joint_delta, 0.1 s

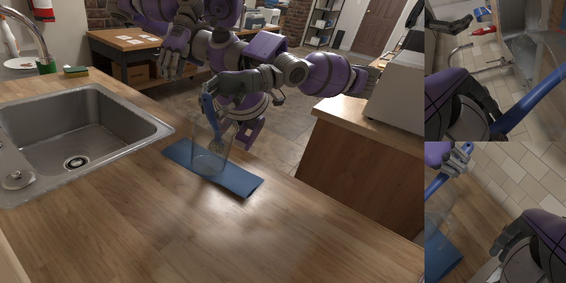R joints 145 19 -76 121 -102 91 -98, 406 75 204, 10 3 -99, 92 38 10, 38, tips 15 20 124, 21 73 126, 4 73 125, -13 74 121. L joints 90 101 -45 129 107 -25 -77, 497 295 207, 91 11 -40, -13 99 -3, 19, tips 14 -30 124, 20 -64 125, 4 -64 125, -12 -60 121. Torso joints 361. Camera 912 606 472, -67 -48 -56, -64 76 11

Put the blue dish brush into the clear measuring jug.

R500500500500500500500499t500500500r500500500 L488511473511496534485485t500473489i500516494m501508497r500504498
